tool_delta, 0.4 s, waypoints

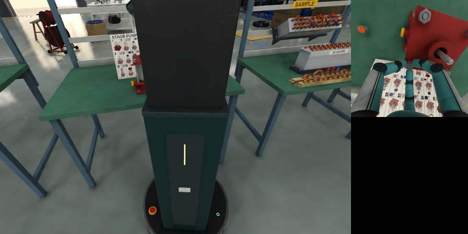R -163 338 1094, -3 100 2, -100 -3 8, 17, tips 0 -16 152, 14 8 153, -15 9 152. Base. Camera 1328, -2 62 79, 100 3 0

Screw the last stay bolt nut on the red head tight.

R500499501498503399513t500494500i507504499m496502501 B500500500
